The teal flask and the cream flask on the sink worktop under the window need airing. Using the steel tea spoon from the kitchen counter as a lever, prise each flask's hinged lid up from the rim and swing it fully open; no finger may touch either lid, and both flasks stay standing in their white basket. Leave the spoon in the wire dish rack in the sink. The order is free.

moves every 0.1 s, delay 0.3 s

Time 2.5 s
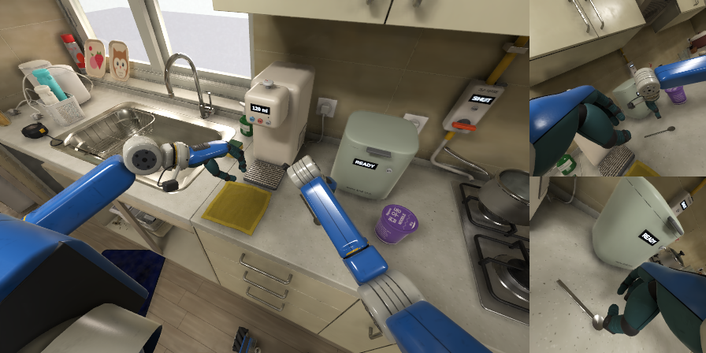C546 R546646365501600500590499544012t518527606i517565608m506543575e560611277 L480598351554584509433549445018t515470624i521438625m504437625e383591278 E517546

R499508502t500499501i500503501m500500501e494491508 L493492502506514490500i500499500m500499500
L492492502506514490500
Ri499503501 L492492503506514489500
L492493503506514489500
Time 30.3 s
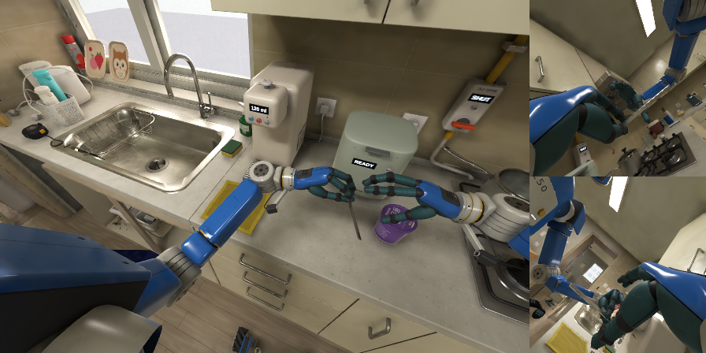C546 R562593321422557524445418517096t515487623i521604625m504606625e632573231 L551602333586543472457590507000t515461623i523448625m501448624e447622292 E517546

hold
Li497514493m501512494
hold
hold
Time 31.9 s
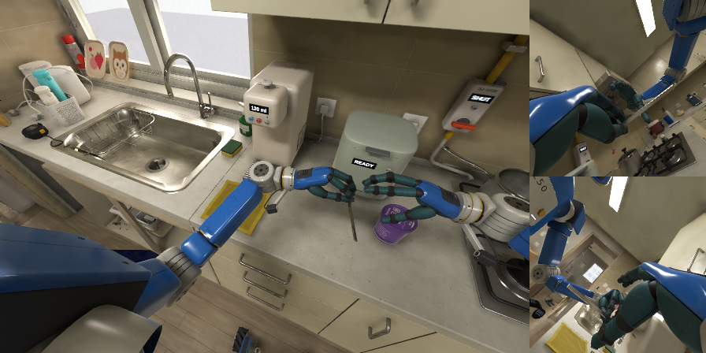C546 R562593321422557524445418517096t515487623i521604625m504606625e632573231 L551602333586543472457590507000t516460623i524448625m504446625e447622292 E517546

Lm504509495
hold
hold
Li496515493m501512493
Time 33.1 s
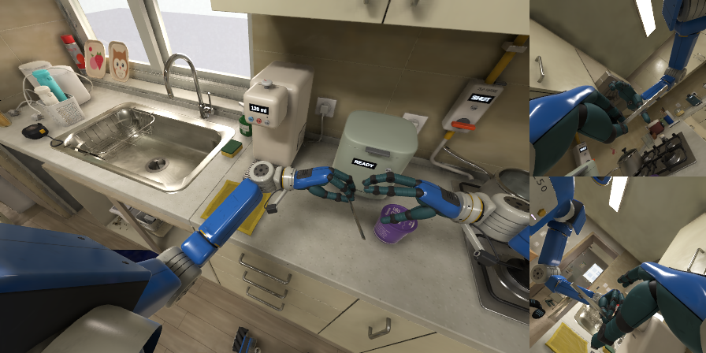C546 R562593321422557524445418517096t515487623i521604625m504606625e632573231 L551602333586543472457590507000t516460623i522448625m504447624e447622292 E517546

Lt502472486i502518491m500510494
hold
hold
Lt500472486i498515493m499511494
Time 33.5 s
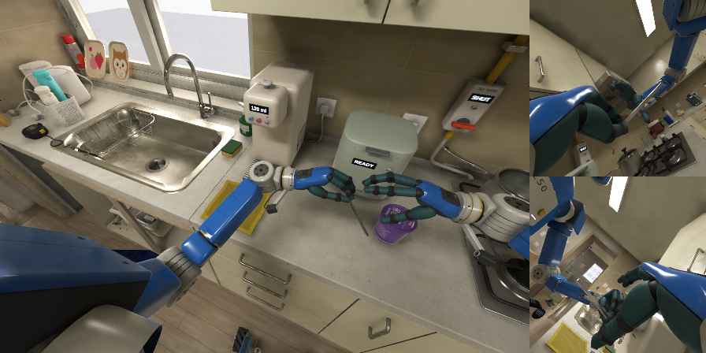C546 R562593321422557524445418517096t515487623i521604625m504606625e632573231 L551602333586543472457590507000t516461623i517448624m505449624e447622292 E517546

hold
hold
Li502518491m500510494
hold
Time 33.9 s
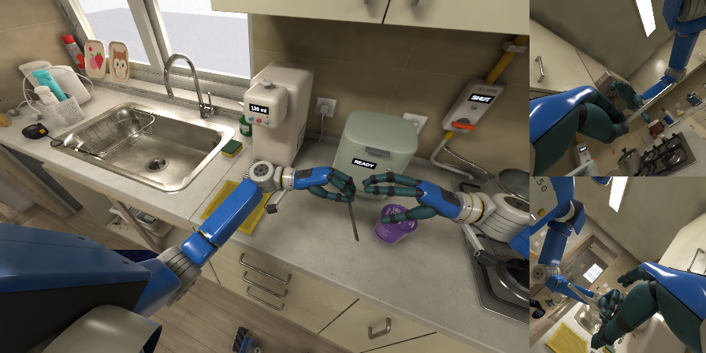C546 R562593321422557524445418517096t515487623i521604625m504606625e632573231 L551602333586543472457590507000t516461623i521448625m506447624e447622292 E517546

hold
Lm501508495
hold
hold
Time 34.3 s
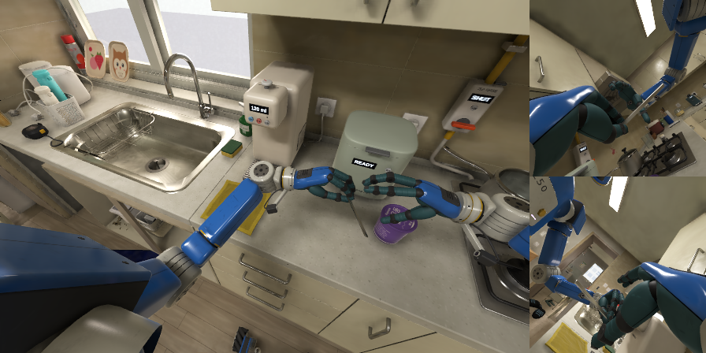C546 R562593321422557524445418517096t515487623i521604625m504606625e632573231 L551602333586543472457590507000t516460623i519448625m503448624e447622292 E517546

hold
hold
hold
hold
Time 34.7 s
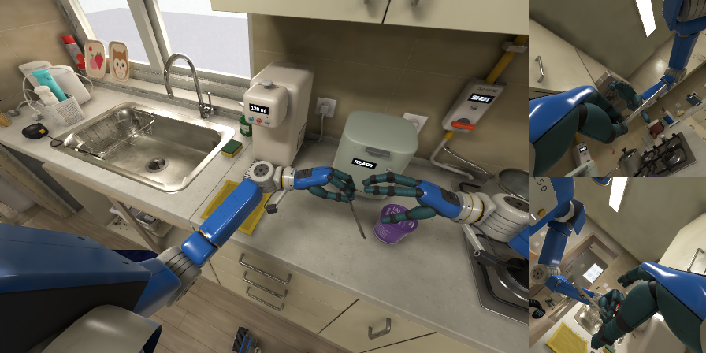C546 R562593321422557524445418517096t515487623i521604625m504606625e632573231 L551602333586543472457590507000t515460623i519448625m503448624e447622292 E517546

hold
Lt500472486i500517491m502508496
hold
Li499516492m501509495
Li497511495m500513493
Li496508496
Lm502512494
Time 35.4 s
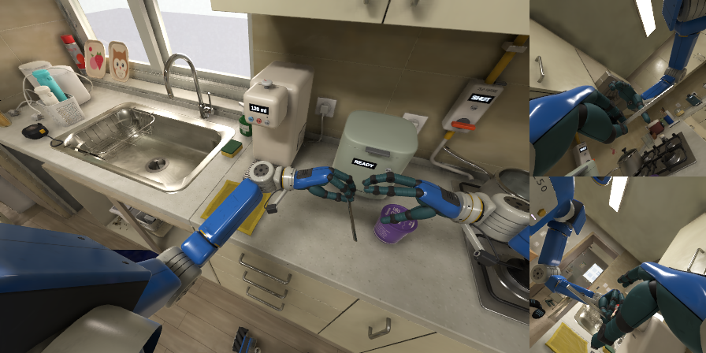C546 R562593321422557524445418517096t515487623i521604625m504606625e632573231 L551602333586543472457590507000t515460623i523449624m504446625e447622292 E517546

Li497514494m504509496
Lt502473487i498516493
Li498517492m502512494
hold
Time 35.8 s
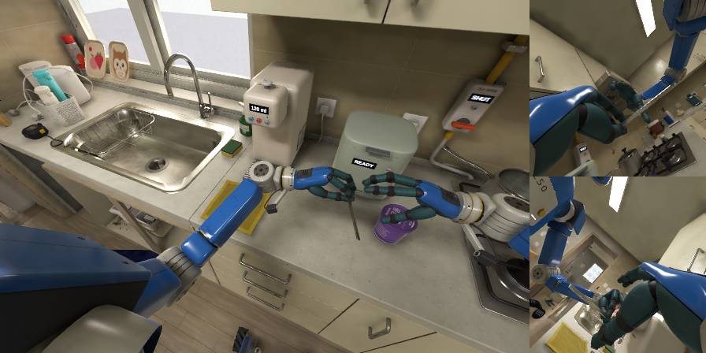C546 R562593321422557524445418517096t515487623i521604625m504606625e632573231 L551602333586543472457590507000t514460623i522447625m501447624e447622292 E517546

Li496511495m501514492
hold
hold
Lt503473487i497513494m499515492
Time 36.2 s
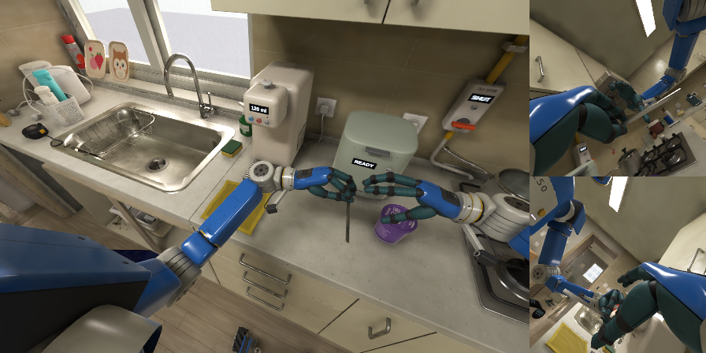C546 R562593321422557524445418517096t515487623i521604625m504606625e632573231 L551602333586543472457590507000t514460623i525449624m504445626e447622292 E517546

hold
hold
hold
Lm502513493 E509496
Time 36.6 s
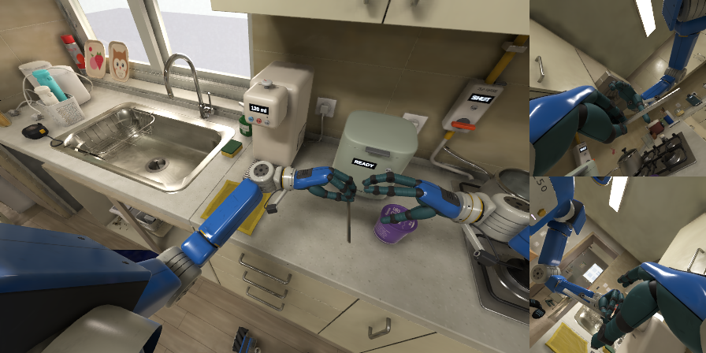C546 R562593321422557524445418517096t515487623i521604625m504606625e632573231 L551602333586543472457590507000t514460623i523448625m506445625e447622292 E517546

E533485
E565470
Lm500514492 E593457
E606451
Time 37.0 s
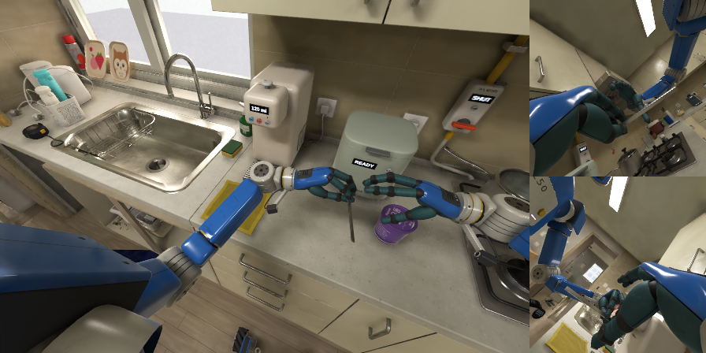C546 R562593321422557524445418517096t515487623i521604625m504606625e632573230 L551602333586543471458590507000t514460623i524448625m503446625e448622293 E517546

E598455
E571467
Lt503473486
hold
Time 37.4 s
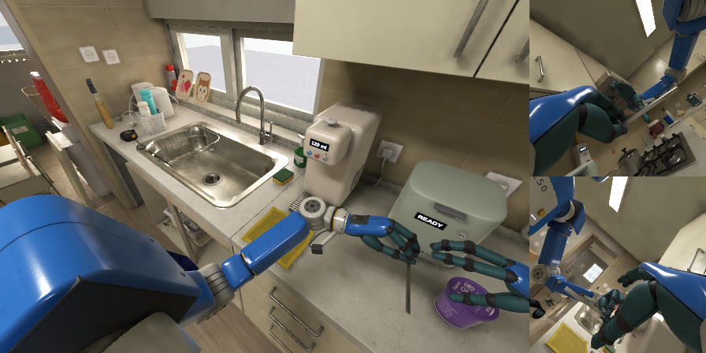C537 R588596294434557549454418534096t515487623i521604625m504606625e624576185 L582605309572543445462590521000t515460623i524448625m504446625e471625305 E536537

hold
hold
hold
hold
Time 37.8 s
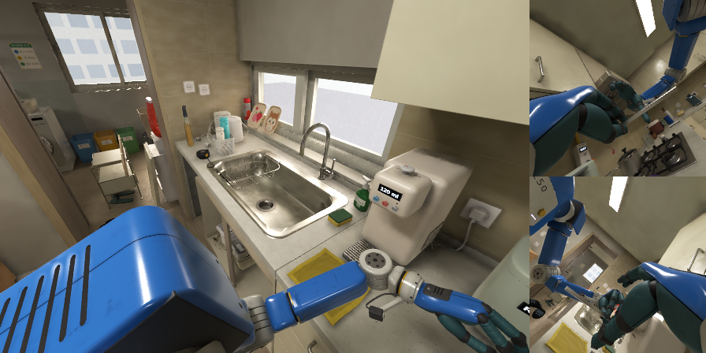C531 R601598270448557563463418544096t515487623i521604625m504606625e610579156 L598607286556543429468590529000t515460623i524448625m504446625e489627309 E550531

Lt504473487i496514493
hold
hold
hold
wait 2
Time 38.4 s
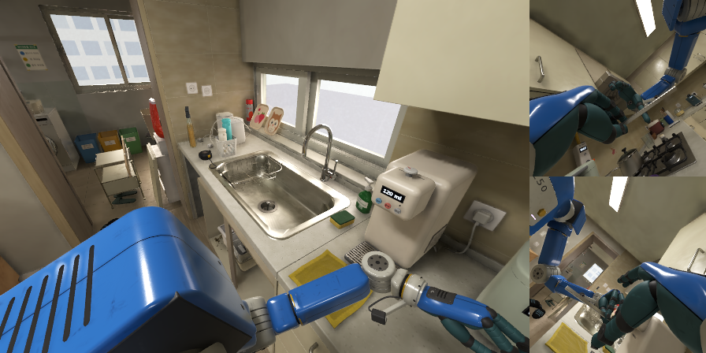C530 R601598269448557563464418545096t515487623i521604625m504606625e609579155 L599607285556543429469590530000t515460623i524448625m504446625e490628309 E551530

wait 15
Lt505473487i496515493m501514492
hold
hold
Lt503473487i502518492
hold
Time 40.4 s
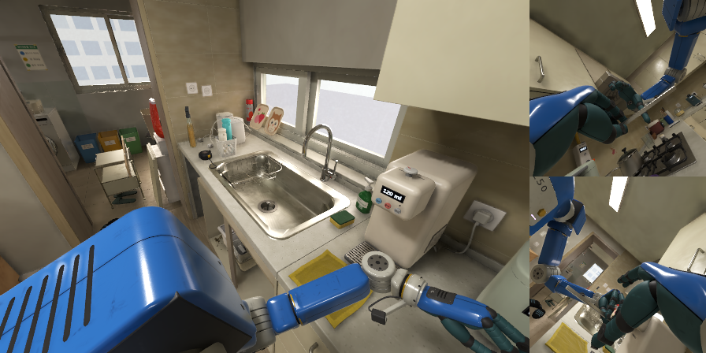C530 R601598269448557563464418545096t515487623i521604625m504606625e609579155 L599607285556543429469590530000t515460623i522448625m504446625e490628309 E551530

Lt501473487i502519491m500509495
hold
hold
hold
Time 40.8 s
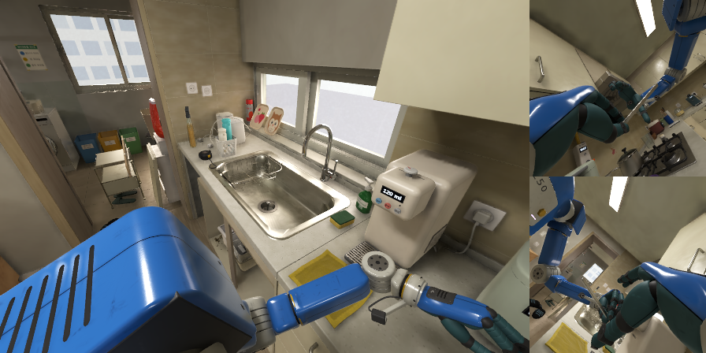C530 R601598269448557563464418545096t515487623i521604625m504606625e609579155 L599607285556543429469590530000t519460623i521447625m505450623e490628309 E551530

Lt499473487
hold
hold
hold
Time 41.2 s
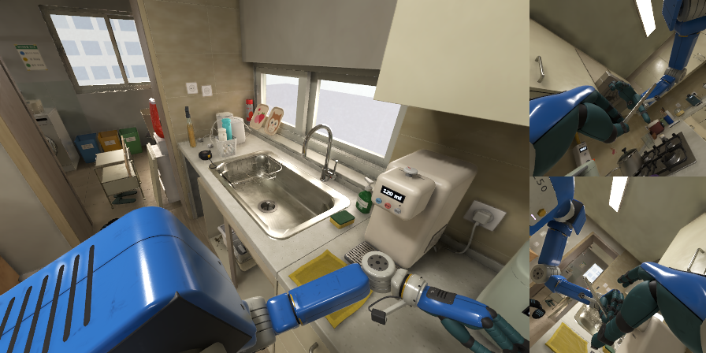C530 R601598269448557563464418545096t515487623i521604625m504606625e609579155 L599607285556543429469590530000t519460623i518447625m506450623e490628309 E551530

hold
hold
Lt498473486i501519490
hold
hold
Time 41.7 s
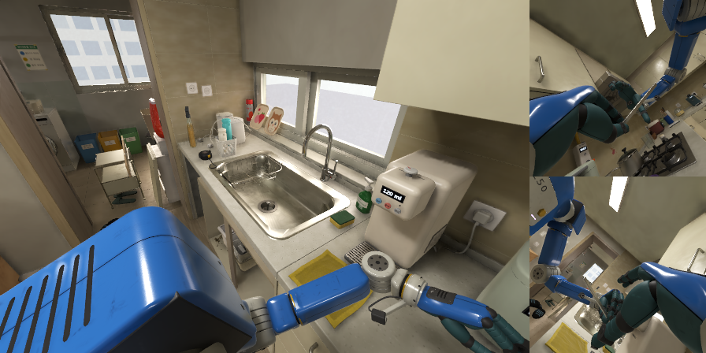C530 R601598269448557563464418545096t515487623i521604625m504606625e609579155 L599607285556543429469590530000t518460623i518447625m506450623e490628309 E551530

Li498515493
hold
hold
Li502518491
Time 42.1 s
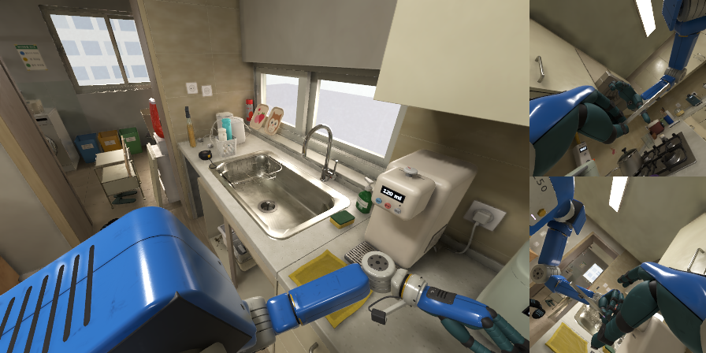C530 R601598269448557563464418545096t515487623i521604625m504606625e609579155 L599607285556543429469590530000t517461623i522449624m506448624e490628309 E551530

hold
hold
Lt499472487i499515493m499512493
hold
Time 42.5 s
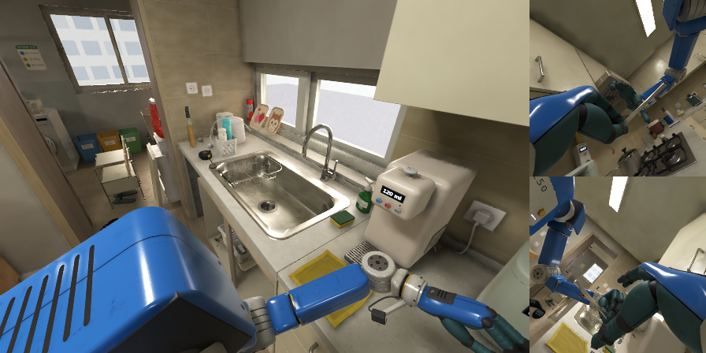C530 R601598269448557563464418545096t515487623i521604625m504606625e609579155 L599607285556543429469590530000t516461623i520448625m506448624e490628309 E551530

Li497512494
Lt499471486i495507497m498514492
hold
Lt501472486i497512494m499513492
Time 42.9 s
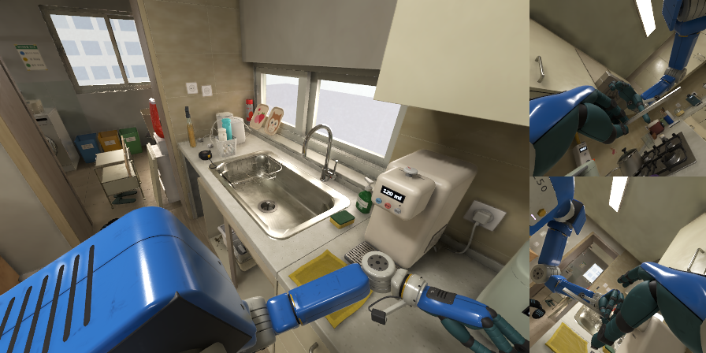C530 R601598269448557563464418545096t515487623i521604625m504606625e609579155 L599607285556543429469590530000t516462624i526451624m508447625e490628309 E551530

Li498517492m503508496
hold
hold
Lt500473487i498516492m501511494
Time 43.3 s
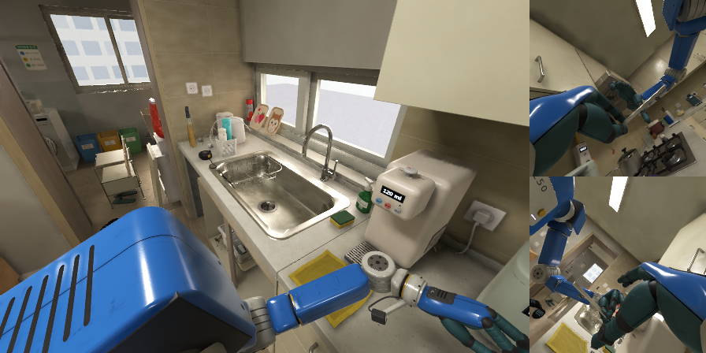C530 R601598269448557563464418545096t515487623i521604625m504606625e609579155 L599607285556543429469590530000t515460623i521447625m501448624e490628309 E551530

hold
Li497515493m501512493
Li496512495m502511494
Li497513493
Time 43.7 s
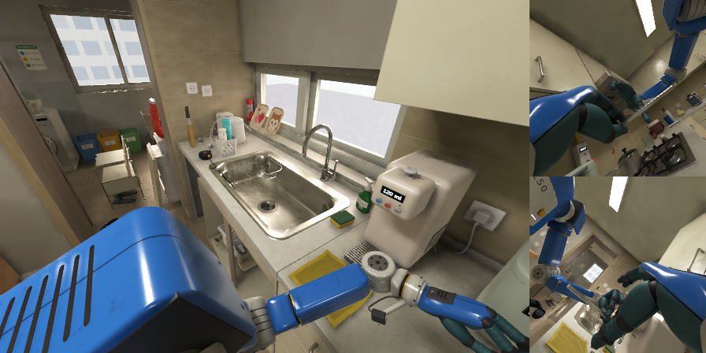C530 R601598269448557563464418545096t515487623i521604625m504606625e609579155 L599607285556543429469590530000t515460623i522448625m504446625e490628309 E551530

Li500518491
hold
hold
Li498516492
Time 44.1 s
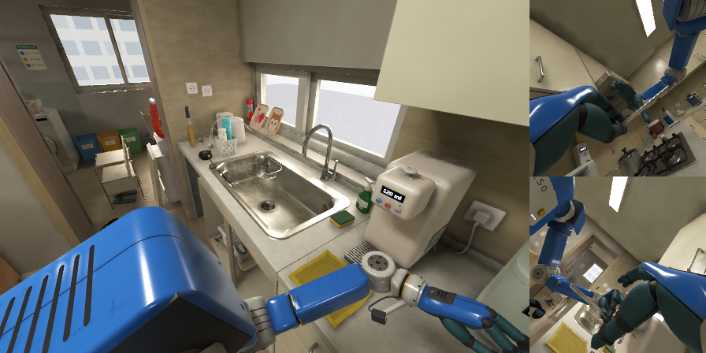C530 R601598269448557563464418545096t515487623i521604625m504606625e609579155 L599607285556543429469590530000t514460623i520447625m502447624e490628309 E551530

hold
Li497513494
Lt502471486i494507497
hold
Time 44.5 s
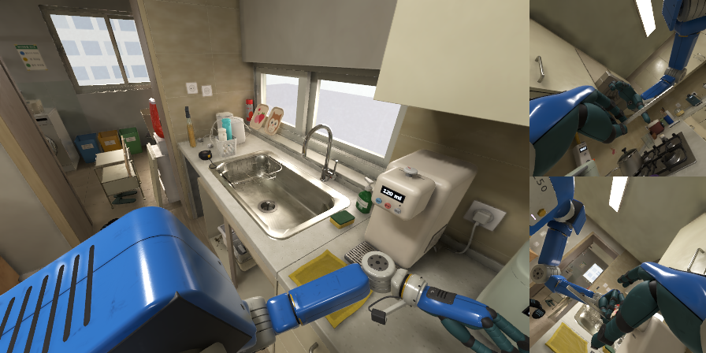C530 R601598269448557563464418545096t515487623i521604625m504606625e609579155 L599607285556543429469590530000t514461624i525449624m502446625e490628309 E551530

Lt504472486i496511495
Li497515493
Lt503474487i498517492m503512494
hold
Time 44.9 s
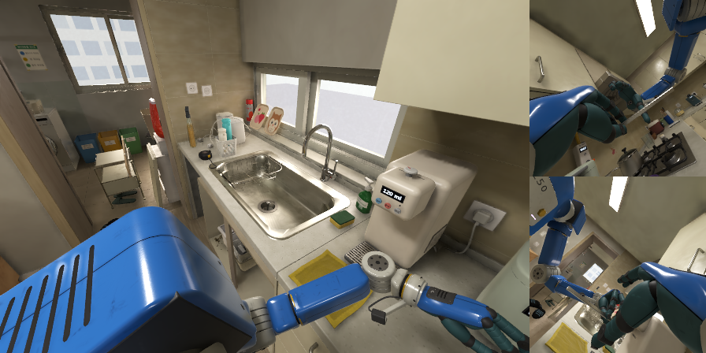C530 R601598269448557563464418545096t515487623i521604625m504606625e609579155 L599607285556543429469590530000t513460623i522447625m502446625e490628309 E551530

Li501519490m503512493
hold
hold
Lt503473487i499514494m499515492
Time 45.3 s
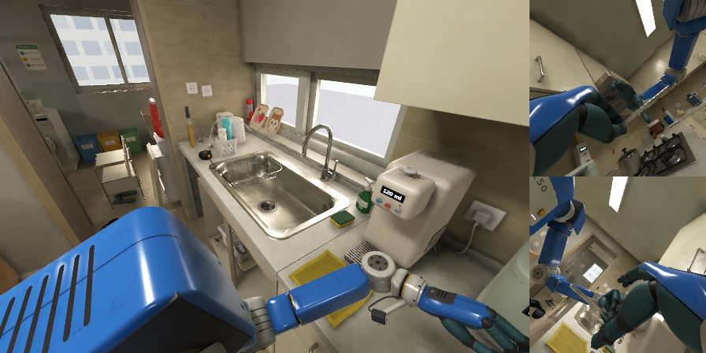C530 R601598269448557563464418545096t515487623i521604625m504606625e609579155 L599607285556543429469590530000t513459623i516447625m503446625e490628309 E551530

Li498511495m498516491
hold
Lt503472486i495508496
Lt504472487i496510495m496517490
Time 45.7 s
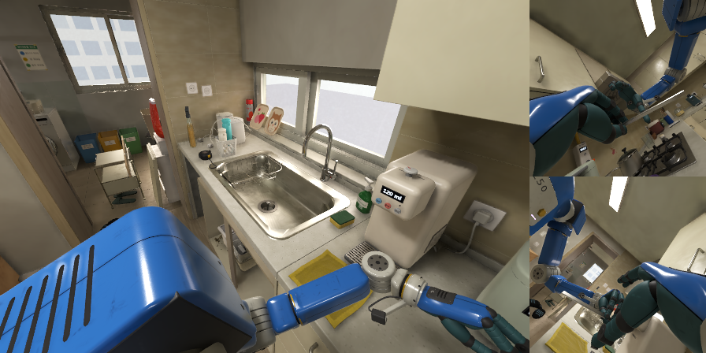C530 R601598269448557563464418545096t515487623i521604625m504606625e609579155 L599607285556543429469590530000t514460623i525450624m507445625e490628309 E551530

hold
Li497513494
hold
Li499516493m499514492
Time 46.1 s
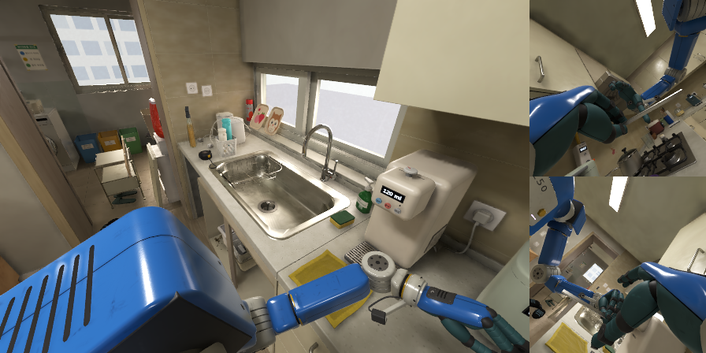C530 R601598269448557563464418545096t515487623i521604625m504606625e609579155 L599607285556543429469590530000t514460623i522449624m509445625e490628309 E551530

Li501518491
Lm500510494
Lt503472486m503506497
hold
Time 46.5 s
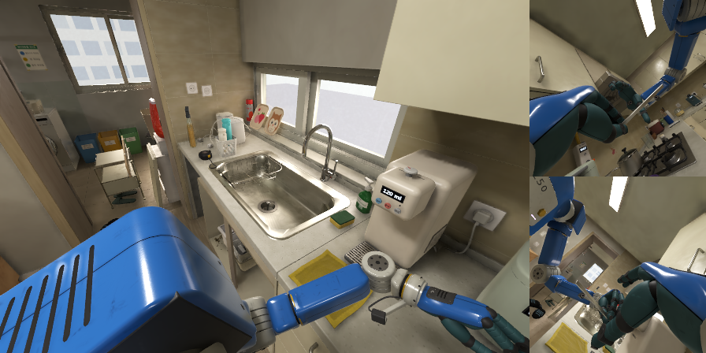C530 R601598269448557563464418545096t515487623i521604625m504606625e609579155 L599607285556543429469590530000t515460624i519447625m502449623e490628309 E551530

hold
Li500517492m502510494
hold
Lt503473486m501512493
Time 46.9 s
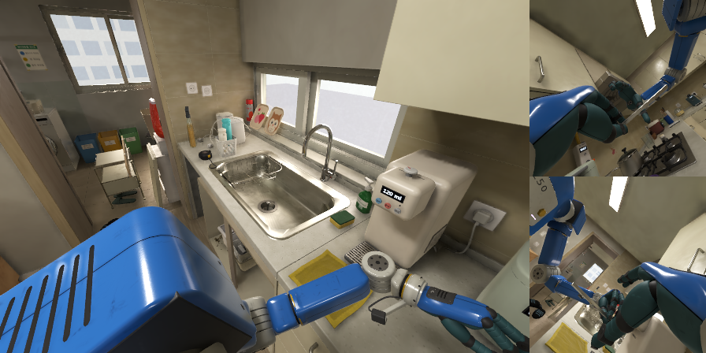C530 R601598269448557563464418545096t515487623i521604625m504606625e609579155 L599607285556543429469590530000t515460624i520447625m503447624e490628309 E551530

Li502518491
hold
hold
Li501517492m499513493
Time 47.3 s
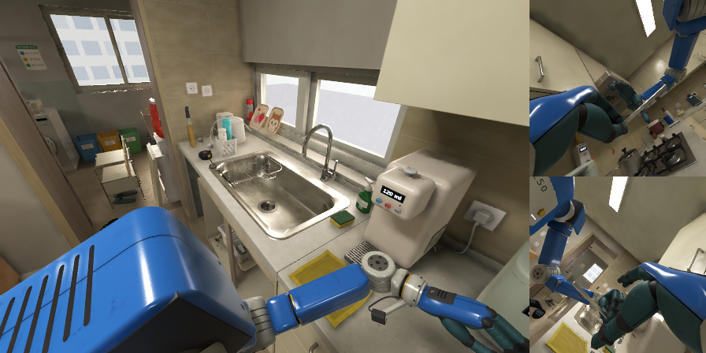C530 R601598269448557563464418545096t515487623i521604625m504606625e609579155 L599607285556543429469590530000t515460623i517448624m506447624e490628309 E551530

hold
hold
Li499514493m497515490
hold
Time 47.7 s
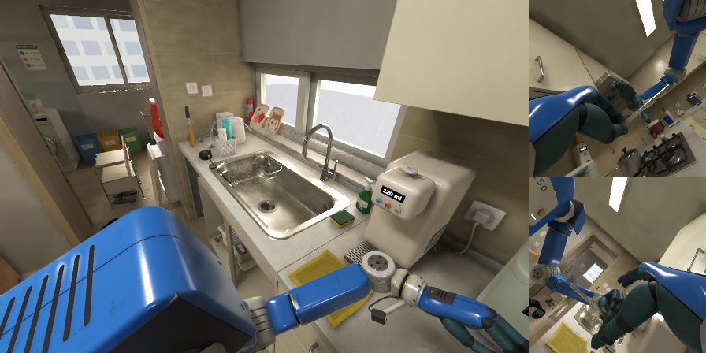C530 R601598269448557563464418545096t515487623i521604625m504606625e609579155 L599607285556543429469590530000t515461623i520448624m508447624e490628309 E551530

Lt503471486m498514491
Li502519490m500509496
Li502520490m501506498
hold
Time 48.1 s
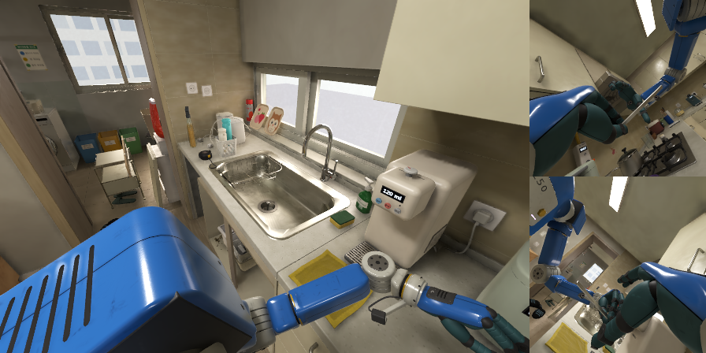C530 R601598269448557563464418545096t515487623i521604625m504606625e609579155 L599607285556543429469590530000t515461623i517448624m504449623e490628309 E551530

Lt502472486i498514493m502508495
Li498511495m501511494
Li498513494m501512493
Lt503473487i500516493
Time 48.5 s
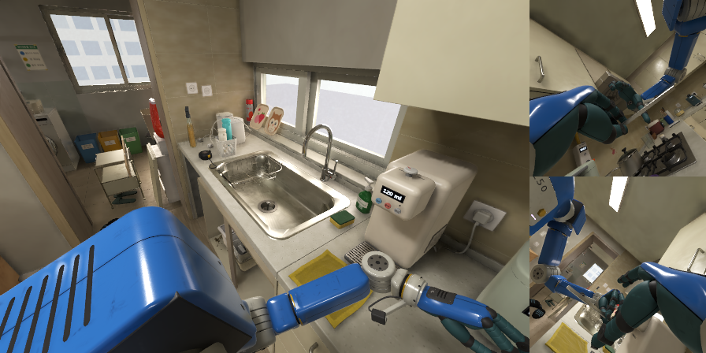C530 R601598269448557563464418545096t515487623i521604625m504606625e609579155 L599607285556543429469590530000t515461623i523449624m504446625e490628309 E551530

Li499515493
Li500516492
Li499514493m500513493
Li497510496
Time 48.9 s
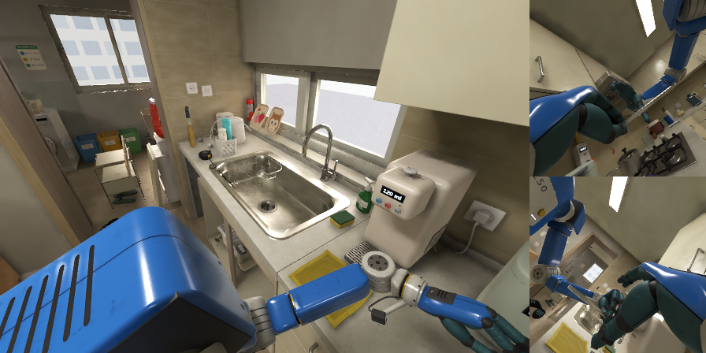C530 R601598269448557563464418545096t515487623i521604625m504606625e609579155 L599607285556543429469590530000t514460623i520448625m505446625e490628309 E551530

Li498513495
Lt503472487i497511495m501512493
Lt503473487i497513494
Li498515493m500513493
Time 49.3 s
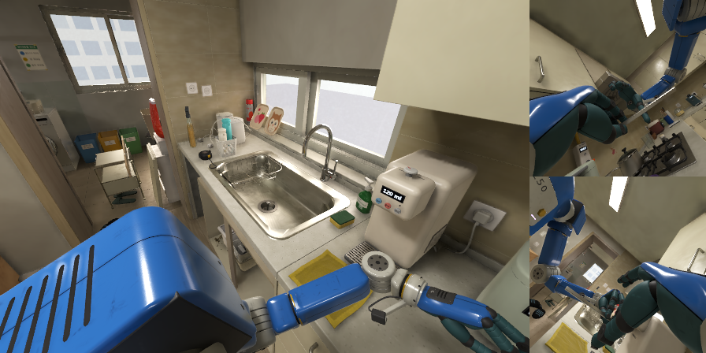C530 R601598269448557563464418545096t515487623i521604625m504606625e609579155 L599607285556543429469590530000t515460623i523448625m504446625e490628309 E551530

Lm499515492
Li499516492m500513493
Li499517492m502509495
Li498516492m500512493
